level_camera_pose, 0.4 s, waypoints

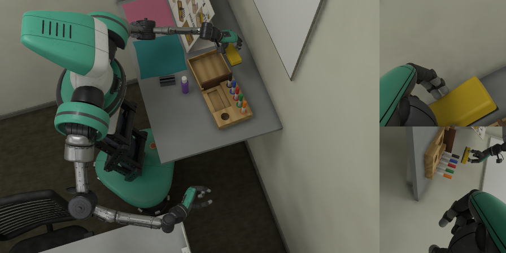R 14 1586 380, 90 42 12, -13 -1 99, 17, tips 15 24 124, 15 69 126, 6 44 74, -10 40 66, -21 39 59. L 137 1561 1080, 10 100 -1, -92 9 -39, 46, tips 15 -16 124, 24 -77 125, 6 -77 125, -10 -43 56, -22 -42 51. Base. Camera 1761, -4 92 40, 100 4 0
R503897345590542512487499599017t500500500i500500500m500500500r500500500l500500500 L534890520510600499408509461046t500500500i500500500m500500500r500500500l500500500 B500500500

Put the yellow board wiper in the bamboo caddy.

Rm500499500l500499499 L520891494510599500407509464031t502471493i498516497m500515496
